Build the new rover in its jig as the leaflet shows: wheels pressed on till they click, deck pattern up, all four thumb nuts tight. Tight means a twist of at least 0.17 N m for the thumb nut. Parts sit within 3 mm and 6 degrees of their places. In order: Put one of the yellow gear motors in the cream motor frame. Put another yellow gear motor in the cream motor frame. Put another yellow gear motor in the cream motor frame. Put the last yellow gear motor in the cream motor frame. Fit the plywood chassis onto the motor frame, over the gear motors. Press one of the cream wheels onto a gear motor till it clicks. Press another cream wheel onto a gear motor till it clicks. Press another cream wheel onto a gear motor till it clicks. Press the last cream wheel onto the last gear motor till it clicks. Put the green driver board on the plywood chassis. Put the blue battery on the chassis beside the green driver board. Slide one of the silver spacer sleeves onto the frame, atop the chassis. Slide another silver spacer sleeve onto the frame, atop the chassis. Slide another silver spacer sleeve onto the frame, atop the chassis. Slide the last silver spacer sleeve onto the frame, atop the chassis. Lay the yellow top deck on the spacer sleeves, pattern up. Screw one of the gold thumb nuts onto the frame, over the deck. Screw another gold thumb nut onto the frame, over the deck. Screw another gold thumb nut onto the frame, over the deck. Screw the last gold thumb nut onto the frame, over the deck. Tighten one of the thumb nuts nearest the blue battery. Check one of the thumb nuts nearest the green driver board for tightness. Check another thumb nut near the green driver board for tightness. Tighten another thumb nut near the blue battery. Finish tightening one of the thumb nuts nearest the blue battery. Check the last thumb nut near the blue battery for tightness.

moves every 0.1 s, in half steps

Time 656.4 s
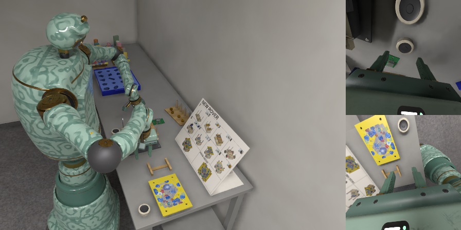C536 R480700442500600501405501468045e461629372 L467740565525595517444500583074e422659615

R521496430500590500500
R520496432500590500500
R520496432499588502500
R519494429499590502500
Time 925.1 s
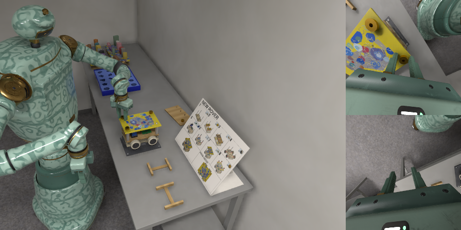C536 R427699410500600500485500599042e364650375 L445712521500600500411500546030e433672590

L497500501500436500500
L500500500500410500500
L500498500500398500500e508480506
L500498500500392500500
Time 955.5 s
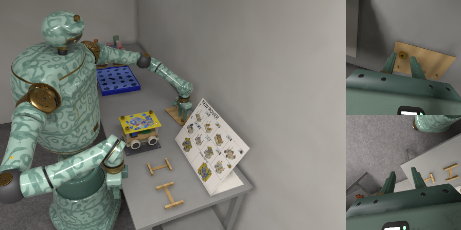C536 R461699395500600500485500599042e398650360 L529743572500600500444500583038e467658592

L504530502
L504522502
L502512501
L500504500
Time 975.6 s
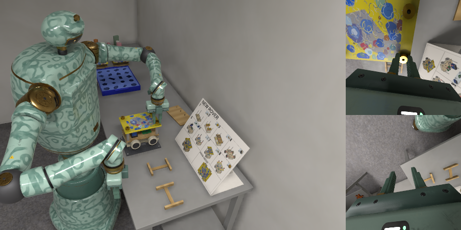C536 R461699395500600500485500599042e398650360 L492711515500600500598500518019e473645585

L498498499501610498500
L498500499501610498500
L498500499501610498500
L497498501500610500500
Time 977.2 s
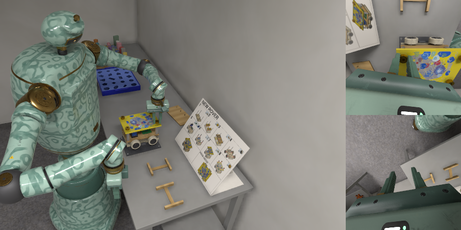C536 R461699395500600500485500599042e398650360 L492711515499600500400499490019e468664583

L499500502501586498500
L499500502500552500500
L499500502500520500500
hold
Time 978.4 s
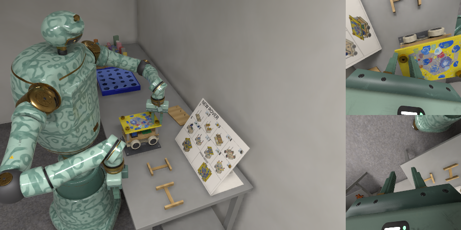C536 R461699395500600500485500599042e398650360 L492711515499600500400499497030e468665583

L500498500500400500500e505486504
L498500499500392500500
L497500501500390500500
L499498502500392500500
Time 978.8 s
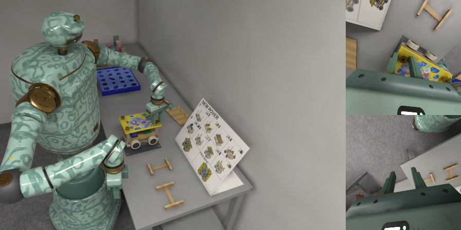C536 R461699395500600500485500599042e398650360 L492711515500600500432500427030e469661584

L500498500499390502500
L498500499499392502500
L498500499500390500500
L500498500500390500500
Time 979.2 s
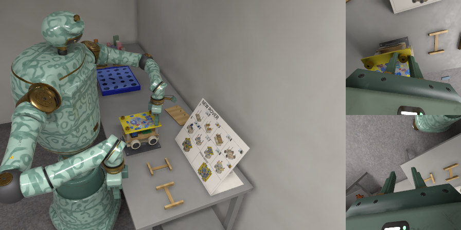C536 R461699395500600500485500599042e398650360 L492711515500600500506500400030e471656585

L500498500500390500500
L500498500499392502500
L500498500499392502500e504486502
L499498502500392500500
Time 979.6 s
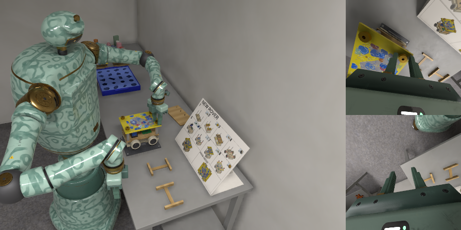C536 R461699395500600500485500599042e399650360 L492711515500600500576500435030e472651585

L497500501500390500500
L500498500500390500500
L500500500499392502500
L498500499499392502500
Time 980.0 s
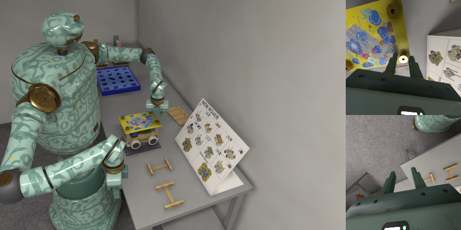C536 R461699395500600500485500599042e399650360 L492711515500600500599500510030e473647585

L497500501499390502500
L500498500499390502500
L500498500499390502500
L498498499499392502500
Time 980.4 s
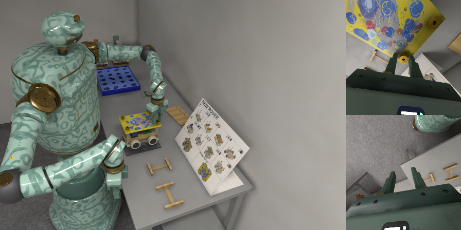C536 R461699395500600500485500599042e399650360 L492711515500600500561500579030e473642584

L498498499502390501500
L499498502502390501500
L499500502499390502500e501486498
L498500499497396501500
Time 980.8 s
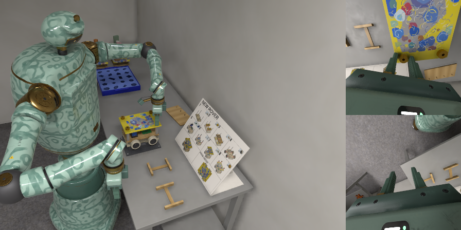C536 R461699395500600500485500599042e398650360 L492711515500600500485500599030e474638583

L498500499500406500500
L500498500500430500500
L500498500500466500500
hold
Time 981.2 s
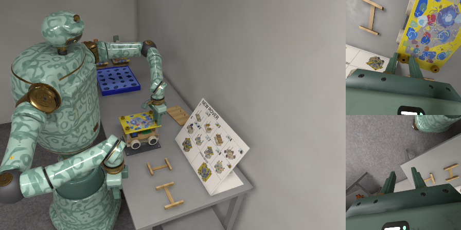C536 R461699395500600500485500599042e398650360 L492711515500600500447500585030e474635583

L497500501500500500500
L499500502500500500482
hold
L500498500
hold
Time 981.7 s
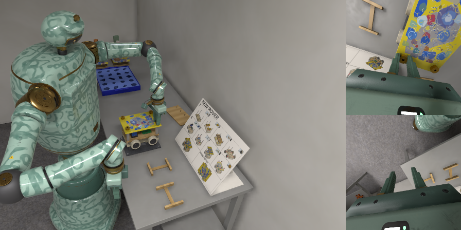C536 R461699395500600500485500599042e398650360 L492711515500600500447500585020e474635583

L500498500500520500500
L500498500500554500490
L500498500500582500500
L500498500500600500500
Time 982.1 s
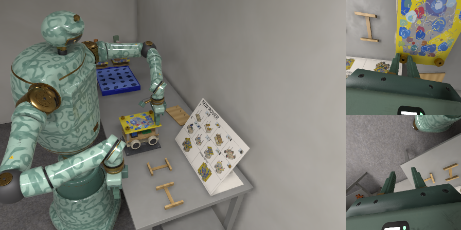C536 R461699395500600500485500599042e398650360 L492711515500600500479500598019e474637583

L500498500500608500500
L500498500499610497500
L501498498499608497500
L501498498500610500500
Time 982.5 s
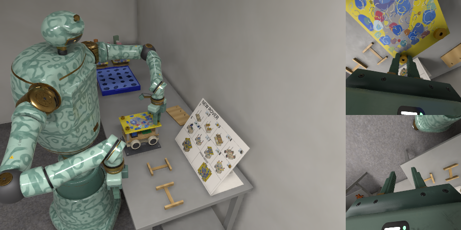C536 R461699395500600500485500599042e398650360 L492711515500600500555500583019e473642584

L500498500500610500500
L500498500499610497500
L498498499499608497500
L498498499499610497500
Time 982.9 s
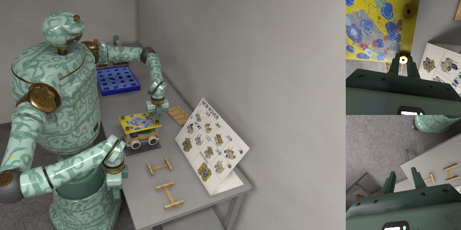C536 R461699395500600500485500599042e398650360 L492711515500600500596500528019e473646585

L498498499501610498500
L498498499501608498500e495526502
L497498501501608498500
L497498501499610497500
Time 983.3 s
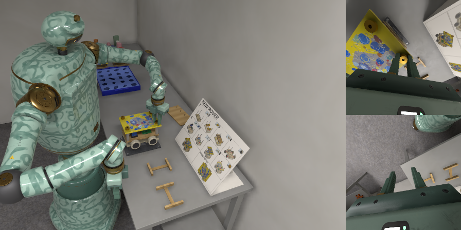C536 R461699395500600500485500599042e398650360 L492711515499600500581500441019e472651585

L497500501498610499500
L497500501500610500500
L498500499498612499500
L497498501498610499500
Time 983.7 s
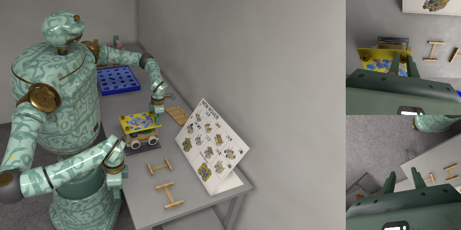C536 R461699395500600500485500599042e398650360 L492711515499600500513500401019e471655584

L497498501499610497500
L497500501499608497500
L497500501500608500500
L497500501500610500500e493524497
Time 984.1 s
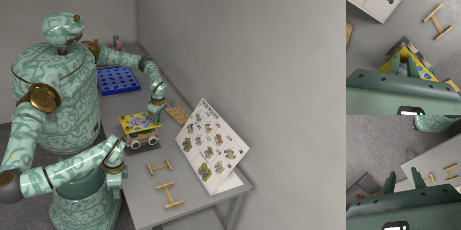C536 R461699395500600500485500599042e398650360 L492711515500600500438500422019e470659584

L497500501500610500500
L497500501500610500500
L499500502500606500500
L499500502500596500500
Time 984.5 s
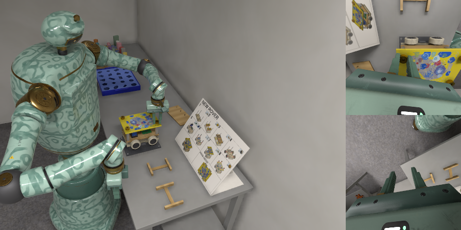C536 R461699395500600500485500599042e398650360 L492711515499600500402499481019e468664583

L499500502498570499500
L499500502498534499500e494514499
hold
hold
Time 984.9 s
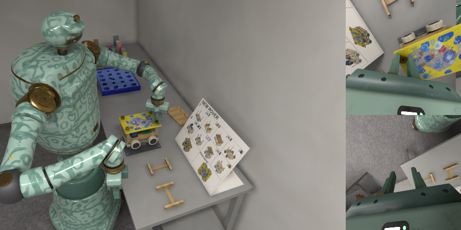C536 R461699395500600500485500599042e398650360 L492711515499600500403499523019e467666583

L499500502500500500511
hold
hold
hold
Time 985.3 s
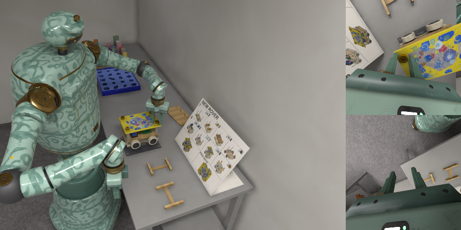C536 R461699395500600500485500599042e399650360 L492711516499600500403499523030e467666583

L498498499500492500500
L500498500500464500500
L500498500500430500500
L500500500500406500500
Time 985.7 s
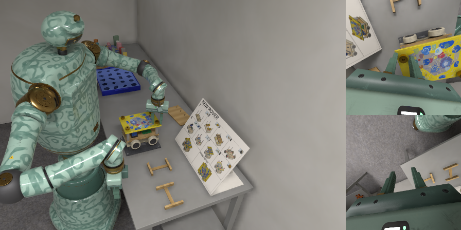C536 R461699395500600500485500599042e399650360 L492711515499600500400499505030e468664583

L500498500500396500500
L499498502500390500500
L497498501500390500500e505484504
L498500499500392500500
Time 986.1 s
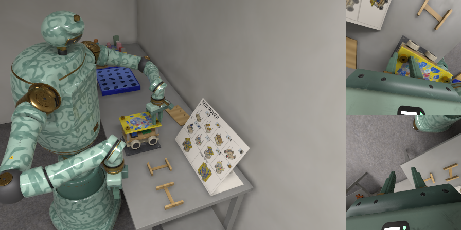C536 R461699395500600500485500599042e398650360 L492711516500600500425500434030e469660584

L498500499499392502500
L500498500499390502500
L500498500500392500500
L500498500500390500500
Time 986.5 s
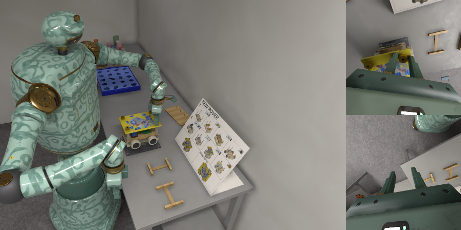C536 R461699395500600500485500599042e398650360 L492711515500600500496500400030e471655585

L500498500499390502500
L499500502499392502500
L499500502500392500500
L498498499500390500500
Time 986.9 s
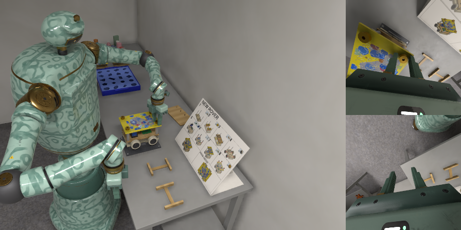C536 R461699395500600500485500599042e398650360 L492711515500600500576500435030e472651585

L498498499499390502500
L498498499499392502500
L500500500499392502500e503486497
L500500500499392502500
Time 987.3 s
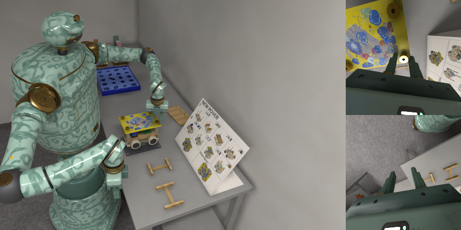C536 R461699395500600500485500599042e398650360 L492711515500600500599500510030e473647585

L499498502499390502500
L497498501501392503500
L500498500502390501500
L500500500500390500500
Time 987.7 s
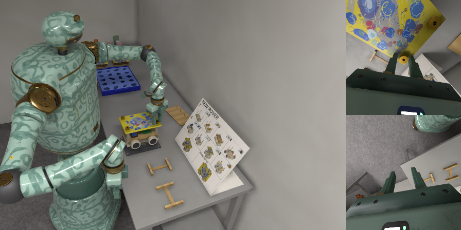C536 R461699395500600500485500599042e398650360 L492711515500600500561500579030e474642584

L500500500500392500500
L497498501499392502500
L498498499499392502500
L498498499500398500500
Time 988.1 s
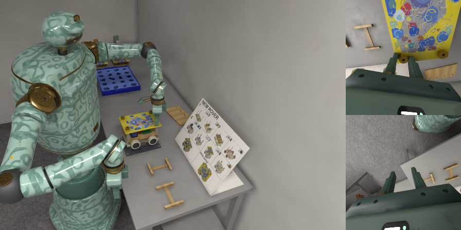C536 R461699395500600500485500599042e399650360 L492711515500600500495500600030e474637583

L500498500500414500500
L499500502500448500500e499498502
hold
hold
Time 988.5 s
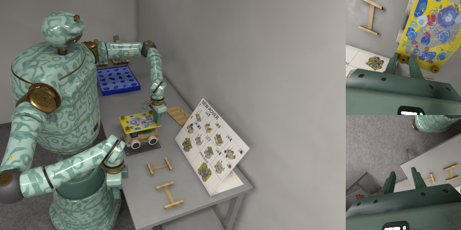C536 R461699395500600500485500599042e398650360 L492711515500600501447500585030e474636583

L500498500500500500482
hold
hold
hold
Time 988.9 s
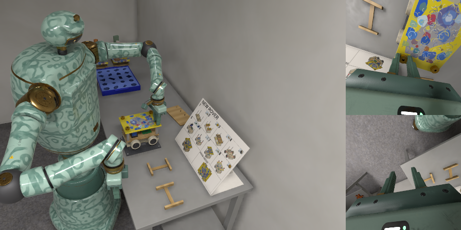C536 R461699395500600500485500599042e398650360 L492711515500600501447499585020e474636583

L498498499500506500500
L500498500500536500490
L500498500500570500500
L500498500500594500500
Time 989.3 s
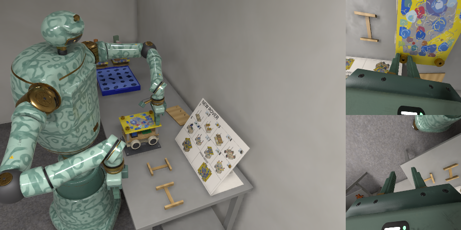C536 R461699395500600500485500599042e398650360 L492711515500600501478499598019e474637583

L500498500498606499500
L500498500498610499500
L500500500498610499500
L500500500499610497500
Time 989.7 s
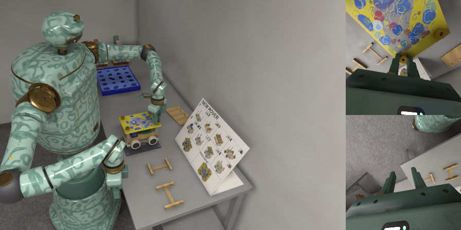C536 R461699395500600500485500599042e398650360 L492711516500600500547500588019e474642584

L499500497499608497500
L499500497500608500500
L498500499500610500500
L500500500501610498500
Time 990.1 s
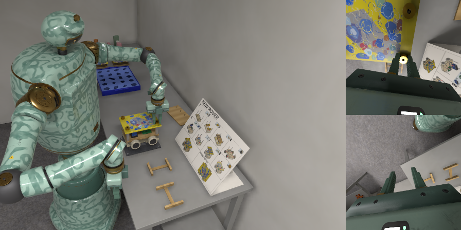C536 R461699395500600500485500599042e398650360 L492711515500600500596500528019e473646584

L499500502499610497500
L497500501499608497500
L497500501501610498500
L498500499501610498500
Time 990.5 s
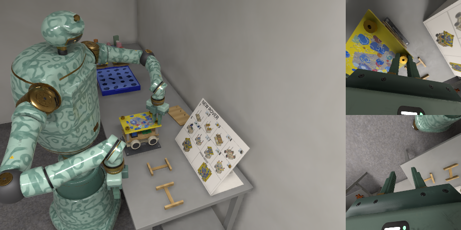C536 R461699395500600500485500599042e398650360 L492711515499600500581500441019e472650585

L498500499501608498500e494526499
L497500501501608498500
L497500501498610499500
L497500501498610499500
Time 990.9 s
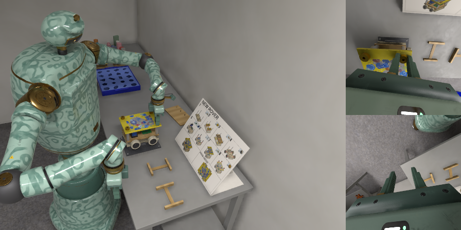C536 R461699395500600500485500599042e398650360 L492711515499600500523500403019e471655585

L497500501498610499500
L497500501499610497500
L497500501499612497500
L497500501500610500500
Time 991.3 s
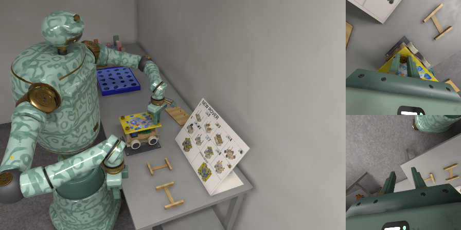C536 R461699395500600500485500599042e398650360 L492711515500600500446500416019e470659584

L497500501500606500500e494526495
L497500501500580500500
L499498502500472500500
hold
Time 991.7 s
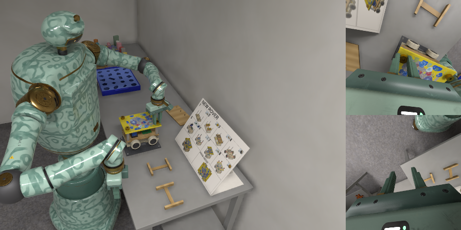C536 R461699395500600500485500599042e398650360 L492711515500600500425500434019e469661584

hold
hold
L500500500500498500500
L500500500500498500514
hold
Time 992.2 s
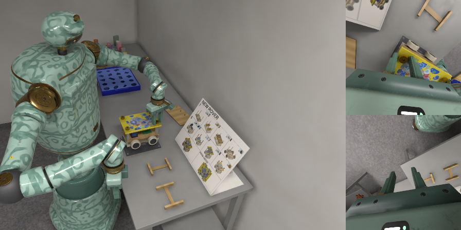C536 R461699395500600500485500599042e398650360 L492711515500600500426500432033e469661584

hold
L498498499
hold
hold
hold
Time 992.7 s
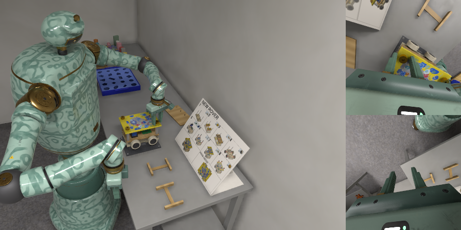C536 R461699395500600500485500599042e398650360 L492711515500600500427500432033e469660584

L499486502
L497472501500498500500
L494458499500490500500
L486452496500478500500
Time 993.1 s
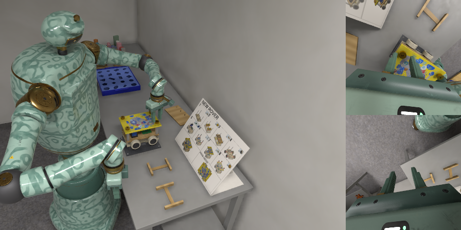C536 R461699395500600500485500599042e398650360 L491705515500600500430500428033e470657584

L478458490500460500500
L469470486500440500500
L461486484501426503500
L455498482499416502505
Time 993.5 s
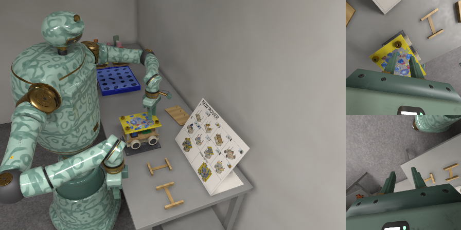C536 R461699395500600500485500599042e398650360 L485700513500600500462500407033e473649584

L454504481499414502500
L454504481499412502500
L454504481500412500500
L454506481502412501500
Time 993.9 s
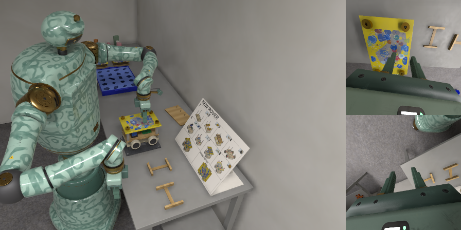C536 R461699395500600500485500599042e399650360 L476701508500600500526500403038e475643581

L454506481499412502500
L454504479499410502500
L454504481499412502500e508482473
L454504481499414502500e507484470
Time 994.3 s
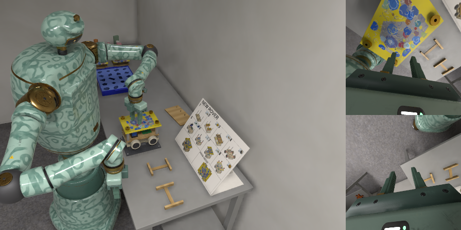C536 R461699395500600500485500599042e399650360 L465702504500600500583500445038e477638575

L454504481499414502500e507482466
L457504483499418502500
L465504486500430500500
L474502490500448500500
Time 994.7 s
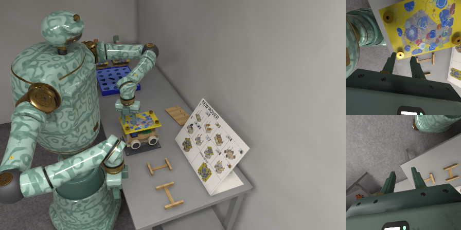C536 R461699395500600500485500599042e398650360 L457703500501600500600499492038e478634568

L484500493499468502500
L490500498499484502500
hold
hold
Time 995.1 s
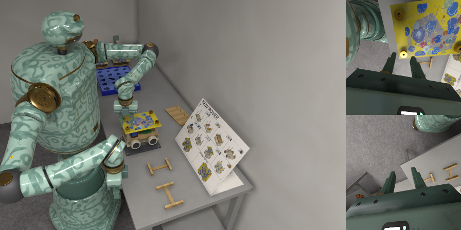C536 R461699395500600500485500599042e398650360 L455703500500600500600500508038e478633566

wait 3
L500500500
hold
hold
L500502500
L500508500
L500516500
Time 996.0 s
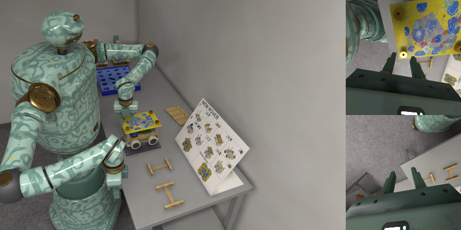C536 R461699395500600500485500599042e398650360 L455704499500600500600500508038e478633566

L501522498
L501524498
L501524498
L500518500
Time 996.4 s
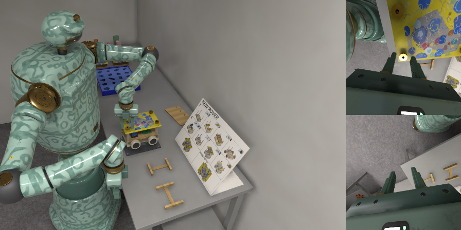C536 R461699395500600500485500599042e398650360 L455709499500600500600500508038e478637566

L500510500500500500500
hold
hold
hold
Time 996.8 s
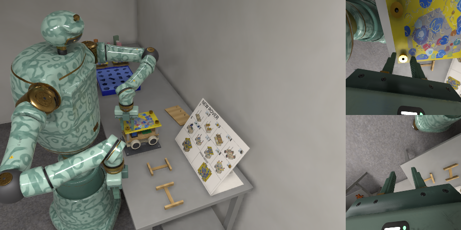C536 R461699395500600500485500599042e398650360 L456711499500600500600500508038e478638566

L500500500500500500474
hold
hold
hold
